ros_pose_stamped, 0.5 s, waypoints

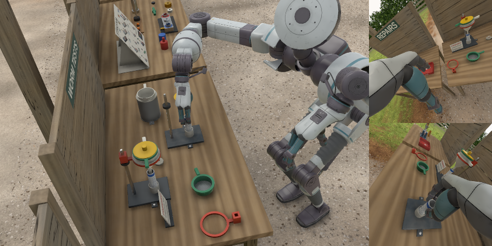R 627 -216 117, 0 0 -100, 64 77 0, 21, tips 21 36 153, 33 78 154, 9 77 154. L 519 402 366, 0 0 -100, -100 0 0, 119, tips 21 14 152, 30 -130 154, 6 -130 154. Base. Camera 1152 955 1219, -30 -69 -66, -87 48 -10
right_pose: {position: {x: 0.6273, y: -0.2156, z: 0.1172}, orientation: {x: -0.338, y: -0.941, z: 0.000, w: 0.001}}
right_gripper: {position: 0.0208}
right_thumb: {thumb_x: 0.0208, thumb_y: 0.0364, thumb_z: 0.1531}
right_index: {index_x: 0.0334, index_y: 0.0779, index_z: 0.1543}
right_middle: {middle_x: 0.0090, middle_y: 0.0773, middle_z: 0.1541}
left_pose: {position: {x: 0.5193, y: 0.4018, z: 0.3664}, orientation: {x: 0.707, y: -0.707, z: 0.000, w: 0.000}}
left_gripper: {position: 0.1190}
left_thumb: {thumb_x: 0.0214, thumb_y: 0.0135, thumb_z: 0.1519}
left_index: {index_x: 0.0299, index_y: -0.1296, index_z: 0.1536}
left_middle: {middle_x: 0.0058, middle_y: -0.1301, middle_z: 0.1545}
base: {forward: 0.0000, left: 0.0000, turn_left: 0.000}

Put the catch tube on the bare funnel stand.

right_pose: {position: {x: 0.6277, y: -0.2152, z: 0.1173}, orientation: {x: -0.338, y: -0.941, z: 0.000, w: 0.002}}
right_gripper: {position: 0.0232}
right_thumb: {thumb_x: 0.0208, thumb_y: 0.0354, thumb_z: 0.1531}
right_index: {index_x: 0.0336, index_y: 0.0790, index_z: 0.1543}
right_middle: {middle_x: 0.0090, middle_y: 0.0784, middle_z: 0.1541}
left_pose: {position: {x: 0.5192, y: 0.4018, z: 0.3667}, orientation: {x: 0.707, y: -0.707, z: 0.000, w: 0.000}}
base: {forward: 0.0002, left: 0.0000, turn_left: 0.000}
